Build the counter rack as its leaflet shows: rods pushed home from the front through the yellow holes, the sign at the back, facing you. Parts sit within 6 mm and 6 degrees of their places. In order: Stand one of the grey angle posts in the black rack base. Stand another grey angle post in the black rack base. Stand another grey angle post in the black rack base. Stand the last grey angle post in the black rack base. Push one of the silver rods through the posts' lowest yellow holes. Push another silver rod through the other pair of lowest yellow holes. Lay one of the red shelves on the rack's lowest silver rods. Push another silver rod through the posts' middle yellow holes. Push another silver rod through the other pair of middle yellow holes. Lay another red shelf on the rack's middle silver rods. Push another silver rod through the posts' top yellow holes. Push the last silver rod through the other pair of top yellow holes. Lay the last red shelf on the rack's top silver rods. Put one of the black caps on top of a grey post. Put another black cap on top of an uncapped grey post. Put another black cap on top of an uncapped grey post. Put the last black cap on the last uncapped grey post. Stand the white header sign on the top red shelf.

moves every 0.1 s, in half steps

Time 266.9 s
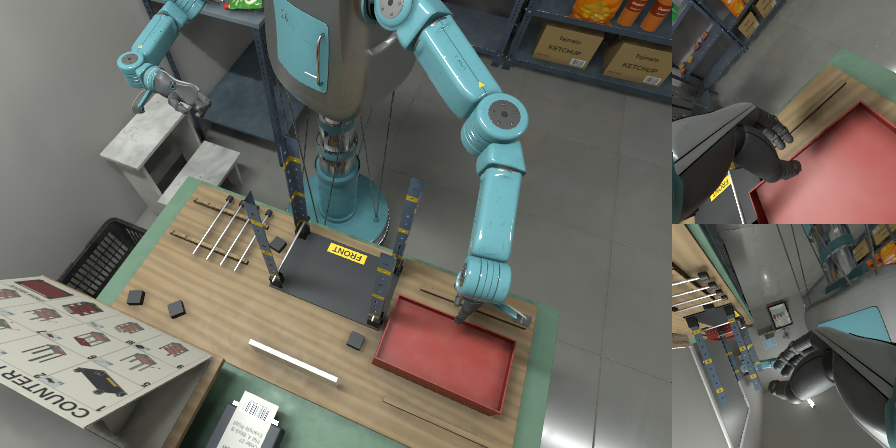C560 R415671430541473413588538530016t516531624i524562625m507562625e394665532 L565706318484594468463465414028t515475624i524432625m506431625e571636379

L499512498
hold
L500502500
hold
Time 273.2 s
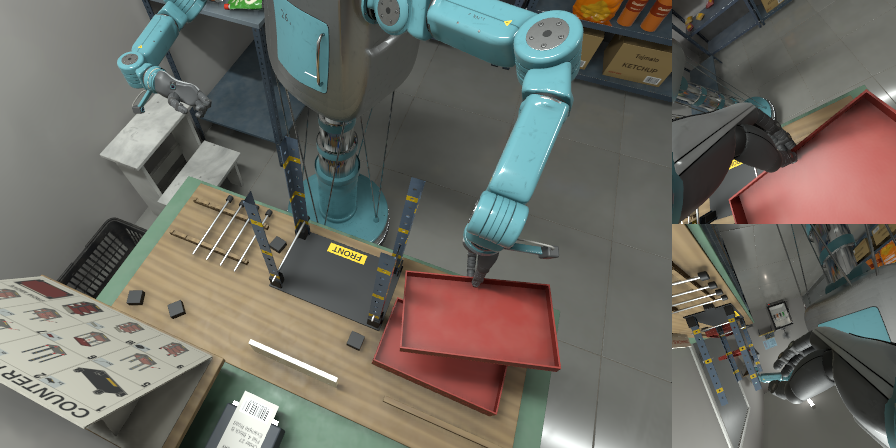C560 R415671430541473413588538530016t516531624i524562625m507562625e394665532 L567678327503589455488455411000t516461624i523447625m508445625e583602386

L505456555499462503500e515434535
L506468557501464506500
L507480550499468507500
L505486540499474507500
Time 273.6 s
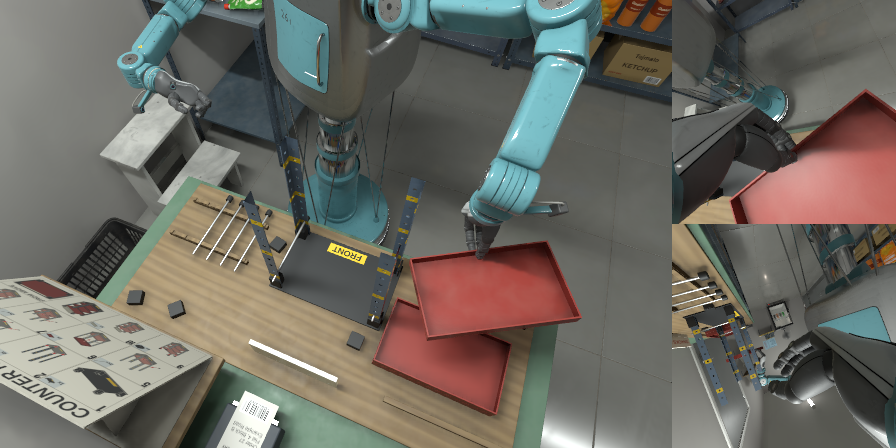C560 R415671430542473413588538530016t516531624i524562625m507562625e394665532 L568673338510589457512456411000t516461624i523447625m508445625e586590394

L503490528499482507500
L502494517498490505500
L502496508498496501500
hold
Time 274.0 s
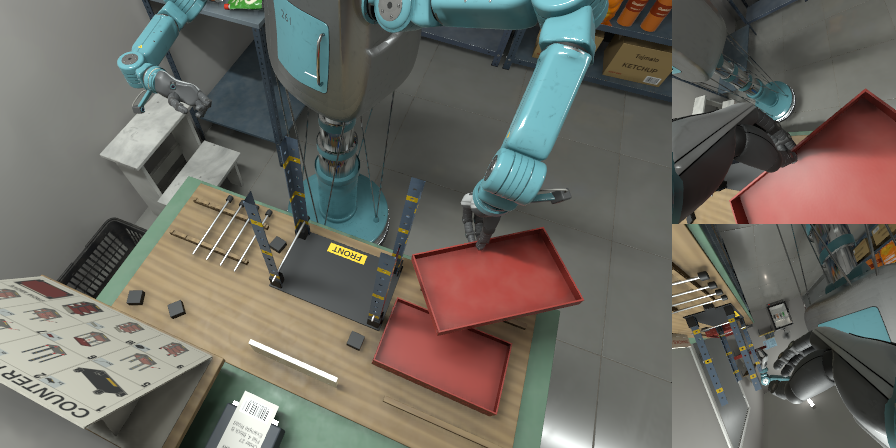C560 R415671430542473413588538530016t516531624i524562625m507562625e394665532 L569672341511590458519456412000t516461624i523447625m508445625e587587397

hold
hold
hold
L500496500496500500500 B499500504
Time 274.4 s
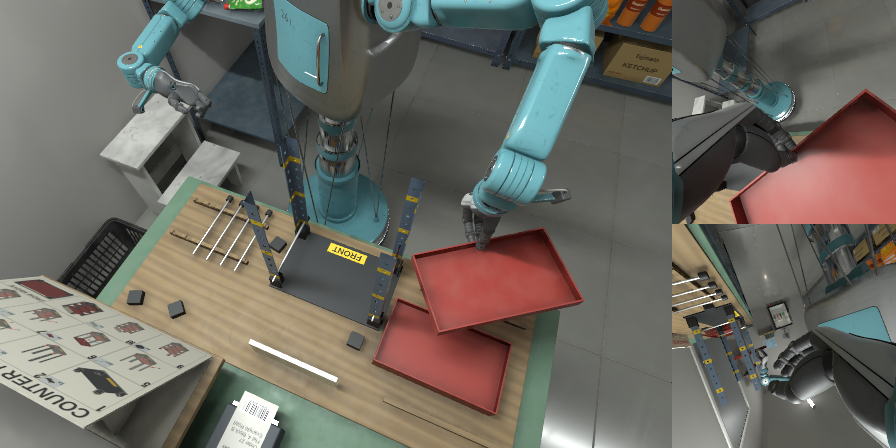C560 R415671429542473413588538530016t516531624i524562625m507562625e394665532 L569672341511590458519456412000t516461624i523447625m508445625e587587397

B496500515
B492499531
B488498546
Lt505475489 B484497558
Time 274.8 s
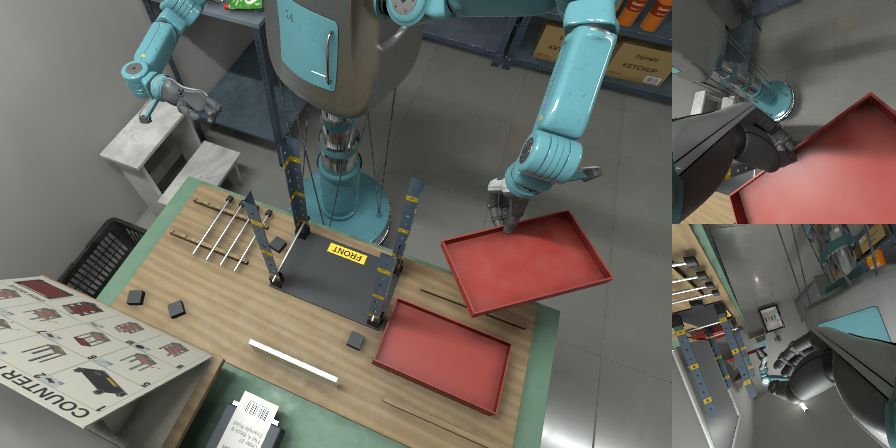C560 R425671424551473418584538540016t516531624i524562625m507562625e393665525 L587672352516590458528456415000t515461624i523447625m508445625e597587408

B482497565
Lm498510495 B482497567
B483498566
Lt503475489 B484498560
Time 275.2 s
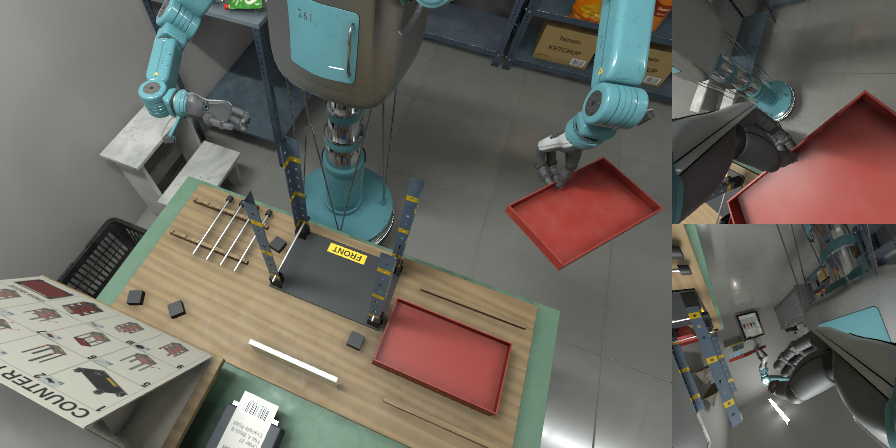C560 R445671416566473430574538556016t516531624i524562625m507562625e394665509 L619672380524590462545456423000t516461624i523447625m507445625e617587436

B487498550
B491498537
B495499522
hold
